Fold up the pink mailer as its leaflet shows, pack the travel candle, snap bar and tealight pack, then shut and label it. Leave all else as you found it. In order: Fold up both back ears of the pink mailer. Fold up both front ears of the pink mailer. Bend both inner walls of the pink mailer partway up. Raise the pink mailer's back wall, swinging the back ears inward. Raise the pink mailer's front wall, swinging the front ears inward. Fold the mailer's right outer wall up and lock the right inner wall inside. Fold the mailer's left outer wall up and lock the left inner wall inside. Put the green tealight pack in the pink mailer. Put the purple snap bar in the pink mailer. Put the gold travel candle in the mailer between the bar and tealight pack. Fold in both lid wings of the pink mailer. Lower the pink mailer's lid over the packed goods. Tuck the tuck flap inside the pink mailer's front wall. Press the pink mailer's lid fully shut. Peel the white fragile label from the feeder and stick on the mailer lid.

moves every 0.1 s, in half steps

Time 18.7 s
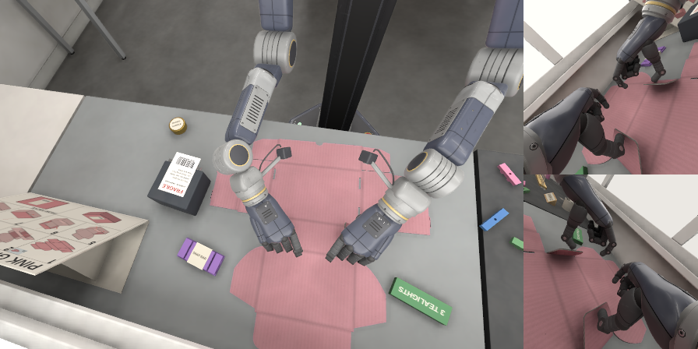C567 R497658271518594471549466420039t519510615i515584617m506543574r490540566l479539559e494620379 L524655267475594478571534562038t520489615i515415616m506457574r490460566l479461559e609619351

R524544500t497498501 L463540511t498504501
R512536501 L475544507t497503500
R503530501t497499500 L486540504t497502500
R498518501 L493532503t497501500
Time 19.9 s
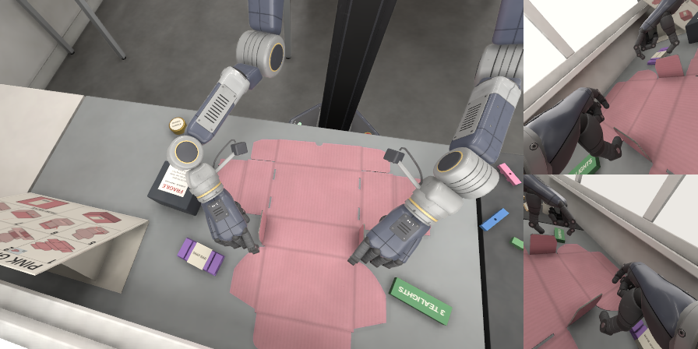C567 R474652274534592482531471410040t515509615i515584617m506543574r490540566l479539559e485615373 L538650265471594482567533567040t514491615i515415616m506457574r490460566l479461559e614619353

R476556496524522467500 L566510480535478523500t501500500
R505574496515518475500 L551532483539474528500
R527568496508510488500 L524556491532476527500
R539550498 L497572497521482521500
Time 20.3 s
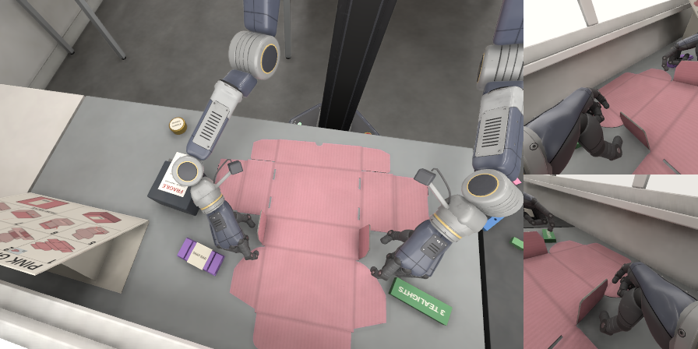C567 R476666272547587487517476404040t515509615i515584617m506543574r490540566l479539559e482611369 L545659262454589500548525584040t515491615i515415616m506457574r490460566l479461559e615619354

R539528498500502500500 L474568506511490510500
R534510502 L462552509503496503500
R528500518498508501500 L461528507
R525500535498514501500 L470510507499502498500
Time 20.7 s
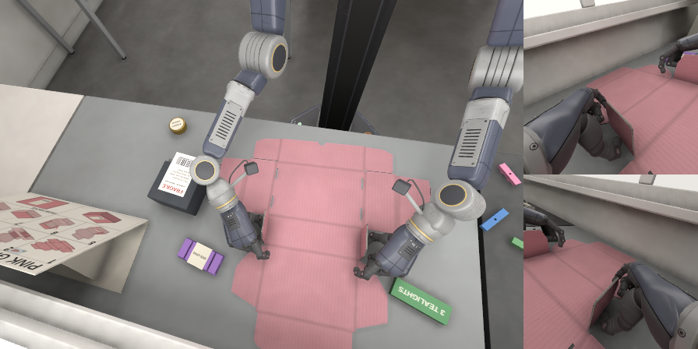C567 R482668274546588484512476404039t511510615i515584617m506543574r490540566l479539559e487614372 L538668263452588501545523586040t512491615i515415616m506457574r490460566l479461559e611620353

R528502546500514500500 L490500516500514500500
R525500548502514499500t507499501 L513498523500524500500e515494491
R492482545499508503500t509499501 L543480517496520500500t506500500e527498505
R459458545494498507500t508499501 L565458516489512496500t506500500e532504527
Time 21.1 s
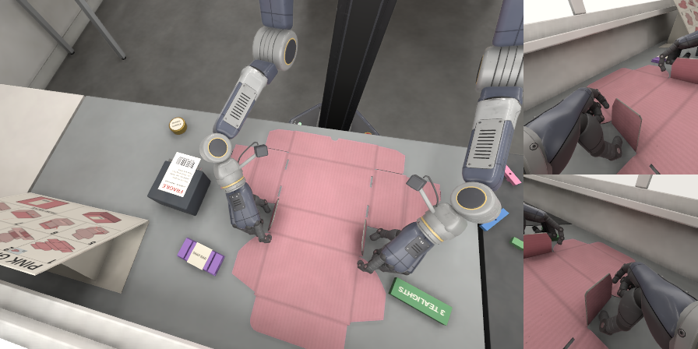C567 R483665283543588480506476403040t516509615i515584617m506543574r490540566l479539559e493622385 L544665266453588506556525579039t516491615i515415616m506457574r490460566l479461559e614619352

R466450569489488518500t501500500 L565450545479514488500t501500500
R494458596483480530500t498500500 L551456580471520480500t499500500
R509464609481478535500 L546462598466522478500
R511468609480480533500 L546468600467520480500
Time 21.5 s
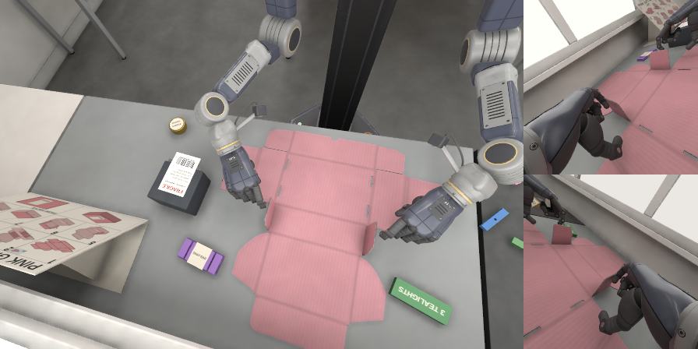C567 R480656303525593474525468409040t515509616i515584617m506543574r490540566l479539559e496627402 L557656282465593490570533564039t515490615i515415616m506457574r490460566l479461559e615625372

R510480608484482527500 L546480598475518483500
R507492605490486520500 L546490595481514487500
R502504605495490513500 L550502594489508490500
R503514607498494505500 L550514594495506494500
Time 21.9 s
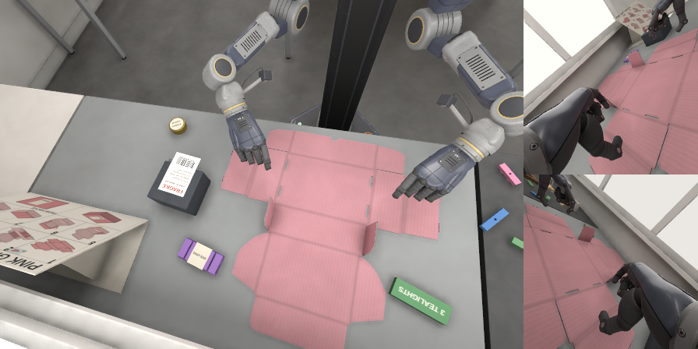C567 R481655326514594469538466414040t515509616i515584617m506543574r490540566l479539559e503627423 L567655302472594480577535554039t515490615i515415616m506457574r490460566l479461559e591627395

R504520608498498501500 L551520595
R504520599 L551522591
R504512560 L531514558
R501504522 L512506521
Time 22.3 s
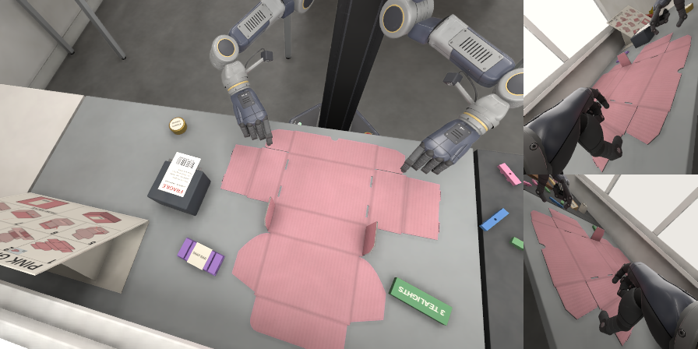C567 R482658343514594468538465415040t515509616i515584617m506543574r490540566l479539559e510623439 L575658316472594480578535553039t515490615i515415616m506457574r490460566l479461559e575622403

hold
L500502500
R502506499 L496506502
R506536495 L486536504e487496501
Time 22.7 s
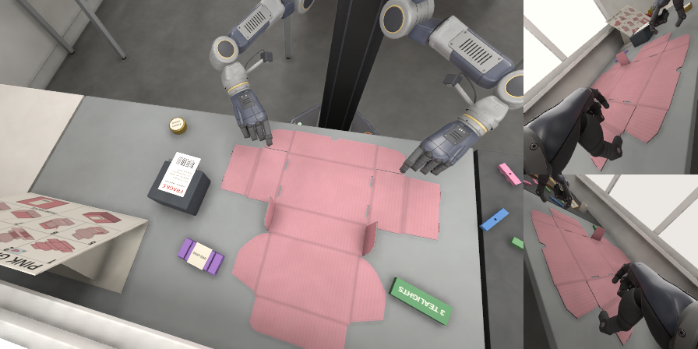C567 R482660342514594468538465414040t515509616i515584617m506543574r490540566l479539559e510623439 L575660316472594481578534553039t515490615i515415616m506457574r490460566l479461559e575622403

R511562490 L476562505e482492504
R514548491 L478546504500498500500e485494507
R514516496 L484516503
R515504500501498502500 L489500505
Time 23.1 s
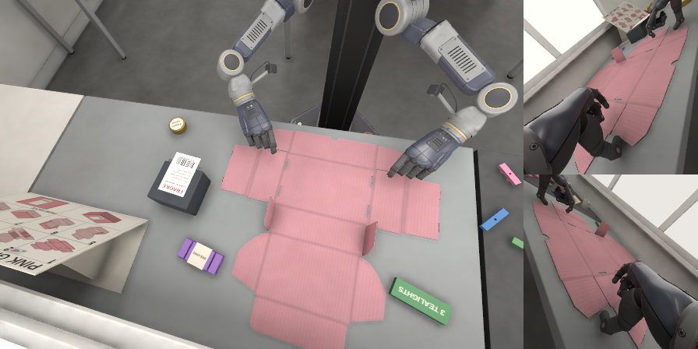C567 R484668341514594468538466414039t514510615i515584617m506543574r490540566l479539559e509623439 L571668317472594480578534553039t514490615i515415616m506457574r490460566l479461559e572620404

R514502498 L489498505
R513492499 L490488502
R513480499499500498500t503500500 L488478503t502500500
R516466497 L487466506
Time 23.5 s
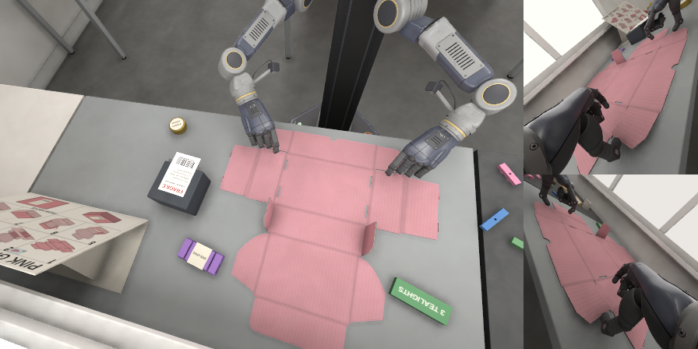C567 R486665340513594469539466414042t511507616i515584617m506543574r490540566l479539559e509623440 L569665317473594480578533553041t511492616i515415616m506457574r490460566l479461559e571620405

R521456497t505502499 L482458508t505499500
R533450496t507503499 L469450510
R547448491 L456448514t508497500e474480521
R562454487t510504499 L440454519t510496499
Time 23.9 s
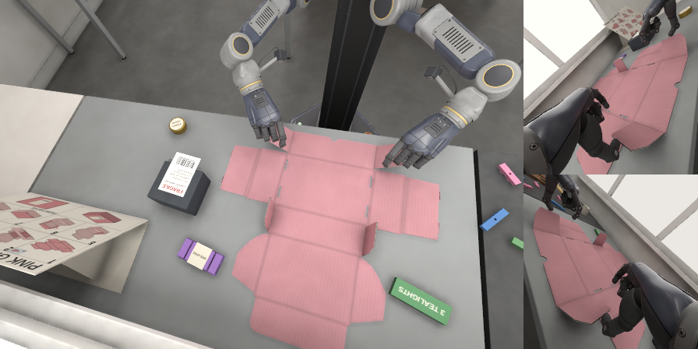C567 R492654339512594469539466415041t509508615i515584617m506543574r490540566l479539559e509622442 L563654319474594480578533553041t509492616i515415616m506457574r490460566l479461559e568617408

R573466482t511504499 L428468520t511496499
R578488479t512503500 L422488521t512498499
R576506478 L426506517e458460533
R569522483t504496502 L433520518t505505502e457458527
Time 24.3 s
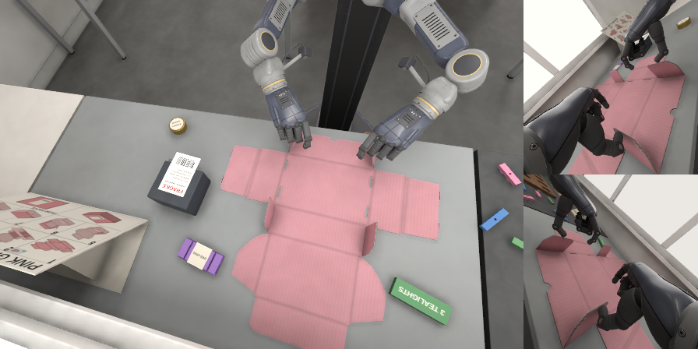C567 R508651334514594469539466415034t521515614i515584617m506543574r490540566l479539559e507621444 L548651323473594481578533553035t521486614i515415616m506457574r490460566l479461559e562610415

R562532487t501494502 L442530518t502506502e461460520
R550542490t500495501 L452542516t501505502e475472512
R539550493t499497501 L466550512t500503501e490486507
R524546495 L481546507t499502500e501498502
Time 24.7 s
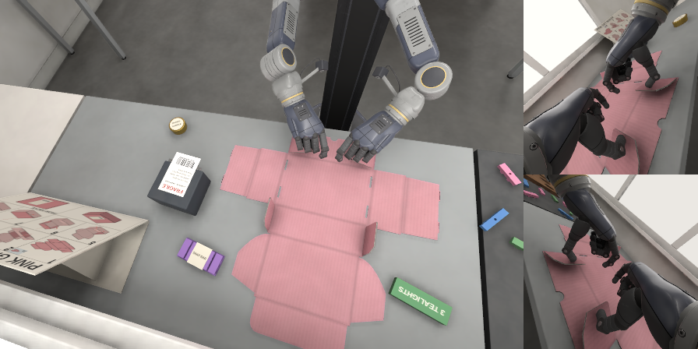C567 R517661332514594469539466414040t521509616i515584617m506543574r490540566l479539559e505621445 L538661326472594481578534553041t521492616i515415616m506457574r490460566l479461559e556605418

R513536499t497498501 L493538503t498501500e504504498
R504530500t496499500 L498530501t497501500e505506496
R499518503t495500500 L503518501t496500500
R485482505t496500500 L514480498t495500500
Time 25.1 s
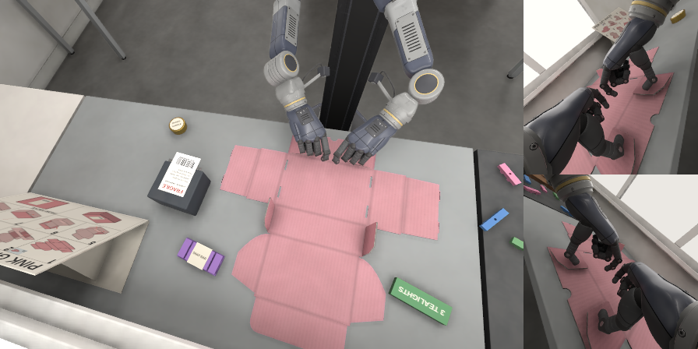C567 R518665333514594469539466414038t517511615i515584617m506543574r490540566l479539559e505621445 L538665327473594481578533553039t518490615i515415616m506457574r490460566l479461559e557605418

R467442504t496498501 L532442487t495502501e500504496
R448424511 L553426482t496501500e515520489
R430436519 L572434480t499500500
R420460513500496500500t501500500 L579458470500504500500
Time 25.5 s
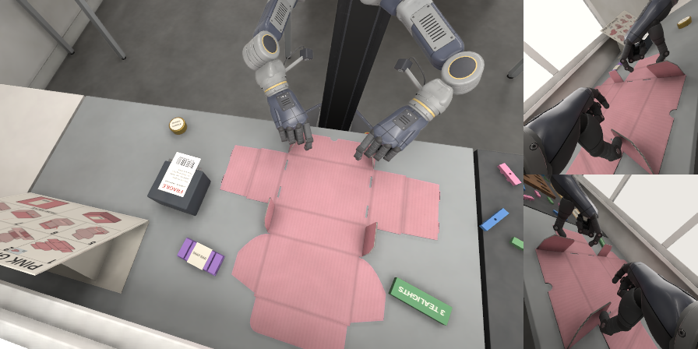C567 R504651335514594469539465415040t514509616i515584617m506543574r490540566l479539559e507621445 L550651322472594480578534553040t514491615i515415616m506457574r490460566l479461559e560609416

R413482498503492501500 L576482456500508500500t501499500
R410504482503490503500 L569502439502512499500
R410516471503486503500 L564516428503514497500
R410520467505484502500 L565522426502514495500
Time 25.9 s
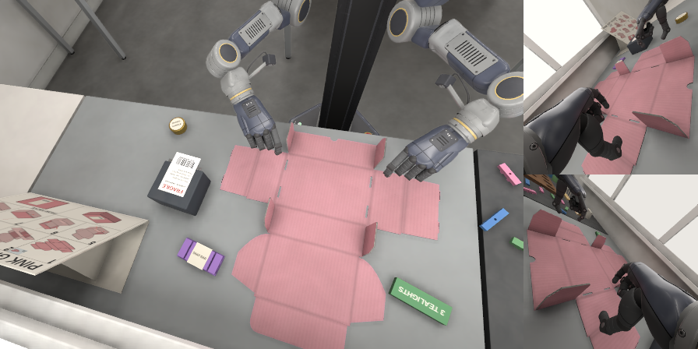C567 R484652331516595472547468418040t515509616i515584617m506543574r490540566l479539559e505626429 L565652308473595485583531546039t515490615i515415616m506457574r490460566l479461559e579624399

R411520469506486504500t500501500 L566522428502514495500
R411522471504486505500 L566522429502514495500
R412522472503484503500 L565522432500516496500
R410520471505484502500 L565522430500516496500e625472418
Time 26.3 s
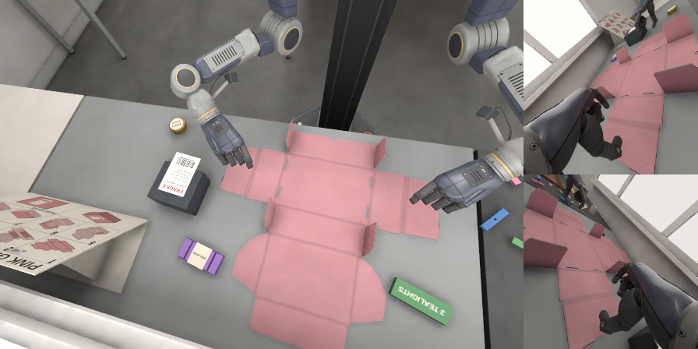C567 R465657324517596477557471423039t515510616i515584617m506543574r490540566l479539559e497628405 L579657293475596490589527536039t515490615i515415616m506457574r490460566l479461559e612627382

R415520473506486504500 L559518433501512497500
R447512485 L538508458499506498500
R483502497501498502500 L512500488
L502498504
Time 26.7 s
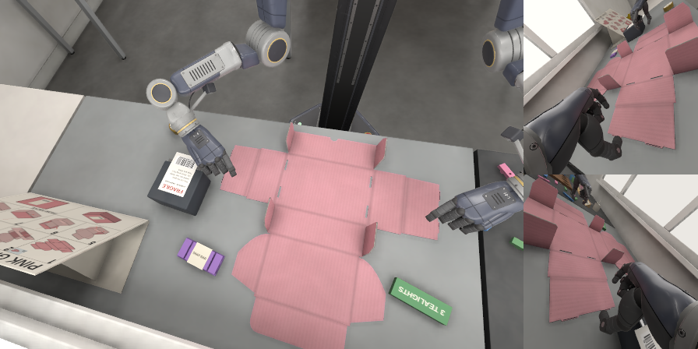C567 R455659321517596480561474426039t515510616i515584617m506543574r490540566l479539559e488624393 L586659285476597491591526532039t515490615i515415616m506457574r490460566l479461559e625622371

hold
hold
hold
R502502499
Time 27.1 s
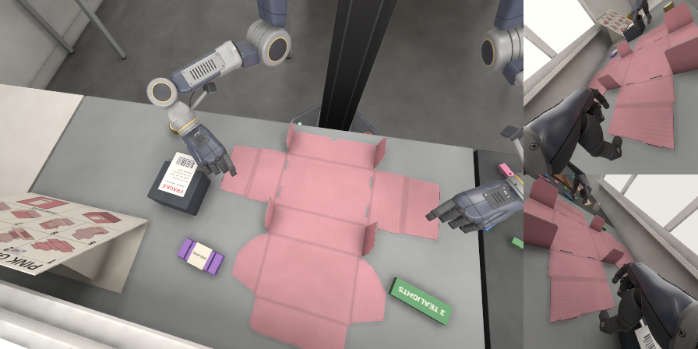C567 R455660321517597480561474426039t515510616i515584617m506543574r490540566l479539559e488624393 L586659285476597491591526532039t515490615i515415616m506457574r490460566l479461559e625622371

hold
hold
hold
R502536499 L495534503
